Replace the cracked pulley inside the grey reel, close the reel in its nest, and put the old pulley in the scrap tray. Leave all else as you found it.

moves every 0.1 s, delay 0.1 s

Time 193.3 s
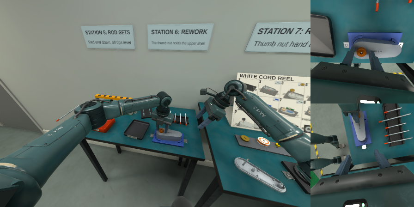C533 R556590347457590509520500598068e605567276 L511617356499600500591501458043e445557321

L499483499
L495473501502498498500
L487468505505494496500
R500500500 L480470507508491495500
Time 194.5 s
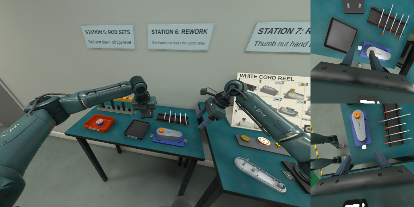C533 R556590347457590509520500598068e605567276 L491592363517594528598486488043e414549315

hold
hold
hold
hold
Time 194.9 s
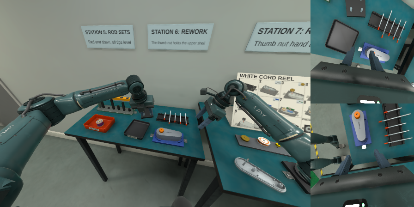C533 R556590347457590509520500598068e605567276 L490592363517594530598486489043e413549315

hold
hold
hold
hold
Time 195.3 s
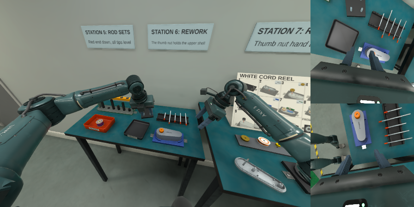C533 R556590347457590509520500598068e605567276 L490592363517594530598486489043e413549315

hold
hold
hold
hold
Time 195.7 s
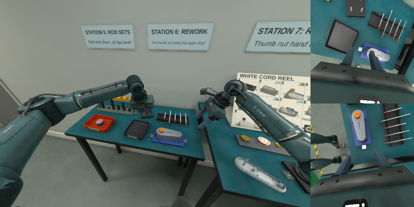C533 R556590347457590509520500598068e605567276 L490592363517594530598486489043e413549315

done
